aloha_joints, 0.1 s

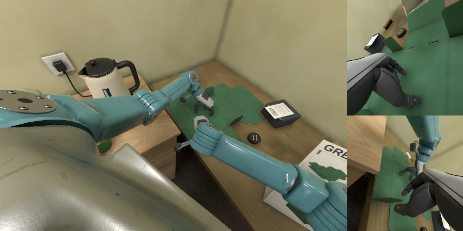R joints 62 -3 -93 95 16 -81 61, 395 131 112, 17 -12 -98, 80 59 7, 14, tips 15 26 125, 16 67 126, 7 44 74. L joints 49 12 -13 40 54 -71 -79, 573 207 17, 2 0 -100, -36 93 0, 42, tips 17 -8 124, 15 -86 125, 6 -43 74. Torso joints 370. Base. Head 38 53. Camera 104 46 618, 47 37 -80, 62 -78 0
[0.847, 0.204, -0.221, 0.691, 0.939, -1.238, -1.377, 0.44, 0.017, -0.008, 0.124, 0.015, -0.086, 0.125, 0.006, -0.043, 0.074, 1.083, -0.046, -1.625, 1.653, 0.282, -1.417, 1.063, 0.15, 0.015, 0.026, 0.125, 0.016, 0.067, 0.126, 0.007, 0.044, 0.074, 0.370, 0.000, 0.000, 0.000, 0.670, 0.930]

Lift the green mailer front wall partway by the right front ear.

[0.852, 0.195, -0.224, 0.641, 0.936, -1.219, -1.401, 0.42, 0.019, -0.010, 0.124, 0.016, -0.088, 0.126, 0.007, -0.043, 0.074, 1.089, -0.036, -1.635, 1.650, 0.295, -1.343, 0.920, 0.15, 0.015, 0.026, 0.125, 0.015, 0.067, 0.126, 0.006, 0.043, 0.073, 0.370, 0.000, 0.000, 0.000, 0.669, 0.930]
